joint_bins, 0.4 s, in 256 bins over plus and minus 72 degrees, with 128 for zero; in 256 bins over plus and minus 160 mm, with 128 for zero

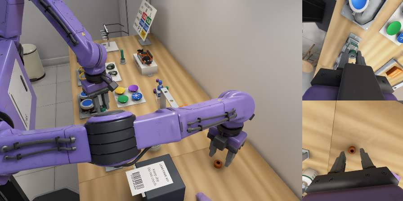R joints 105 25 51 48 96 90 -38, 663 -290 46, 0 0 -100, 43 -90 0, 45. L joints 161 -3 41 121 -1 -51 170, 353 22 102, 0 0 -100, 96 29 0, 25. Torso joints 653. Base. Camera 308 -641 626, 27 74 -61, 94 -35 -1

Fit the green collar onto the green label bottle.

127 127 128 127 128 128 127 122 123 133 130 129 117 128 98 0 128 128 128 128
